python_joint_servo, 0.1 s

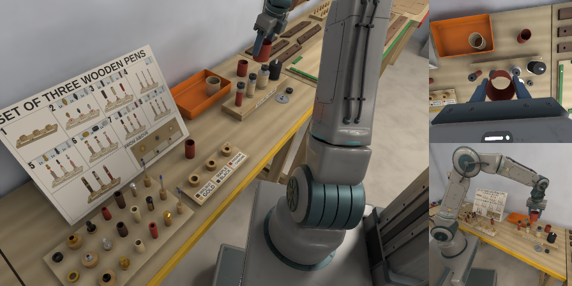R joints 79 27 6 87 5 59 -48, 238 -538 1069, 15 -8 -98, -47 -88 0, 53. Torso joints 524. Base. Camera 217 312 1495, 12 -67 -73, -97 -23 5
arm.servo_j([1.379, 0.467, 0.109, 1.524, 0.089, 1.031, -0.841])
arm.gripper.move(0.053)
torso.move(0.524)
base.move(0.000, 0.000, 0.000)

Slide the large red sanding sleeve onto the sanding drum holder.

arm.servo_j([1.439, 0.605, 0.099, 1.313, 0.093, 1.109, -0.942])
arm.gripper.move(0.051)
